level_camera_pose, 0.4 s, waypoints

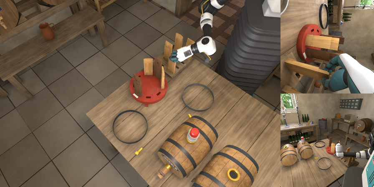R 166 968 861, -54 61 57, -72 0 -69, 13, tips 15 33 125, 24 62 126, 7 62 125, -10 40 66, -21 39 60. Base. Camera 1909, -4 85 52, 100 5 0
R542742465446561557428500431013t500500500i500500500m500500500r500500500l500500500 B500500500

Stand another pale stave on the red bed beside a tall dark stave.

R541743465445561557428500431000t501508498i500494499m500495499r500500499
